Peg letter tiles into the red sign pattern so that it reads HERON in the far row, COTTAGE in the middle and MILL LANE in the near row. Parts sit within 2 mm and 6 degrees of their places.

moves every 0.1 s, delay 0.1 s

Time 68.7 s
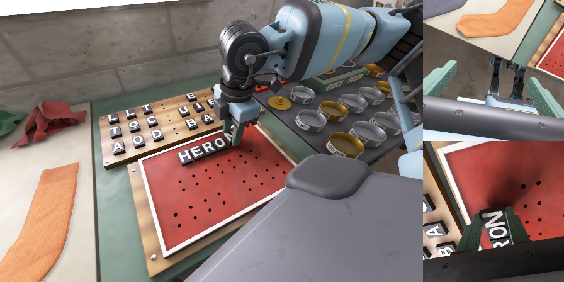C549 R515582326500600500545500411037e592525333 L428512242500600500579501562110e395495182 E462548

R500507500
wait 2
R500501500
hold
R500501500500499500513
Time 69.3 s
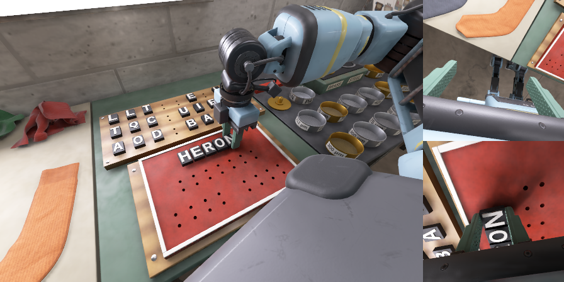C549 R515584326500600500545500411037e592526333 L428512242500600500579501562110e395495182 E462548

hold
R500499500
R500498500
R500496500
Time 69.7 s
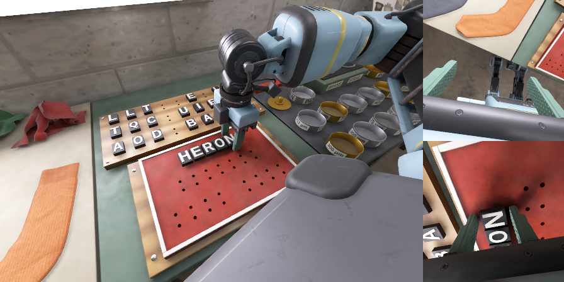C549 R515584326500600500546500411050e592526333 L428512242500600500579501562110e395495182 E462548

R500491500
R499486500
R495486502
R489490504
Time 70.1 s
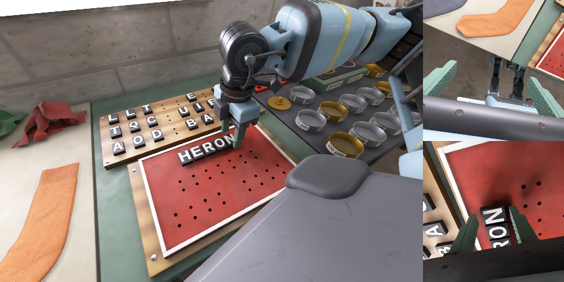C549 R515581326500600500546500411050e592525332 L428512242500600500579501562110e395495182 E462548

R480495507
R472499510
R463500514e464491507
R457500516
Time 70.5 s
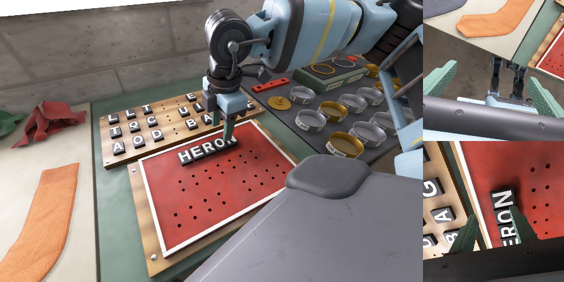C549 R507578329500600500546500411050e584522335 L428512242500600500579501562110e395495182 E462548

R454500517
R455500517
R455501517
R455500517
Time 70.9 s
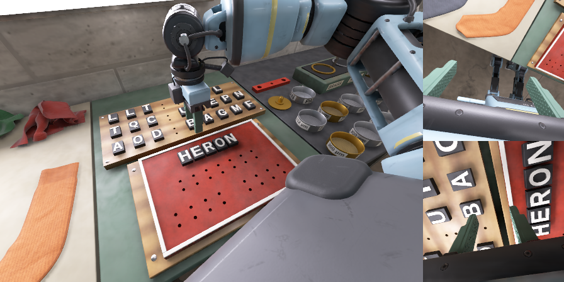C549 R488577335501600500546500411050e565520337 L428512242500600500579501562110e395495182 E462548

R455500517e455498495
R456501516e455500493
R460503515
R466505513
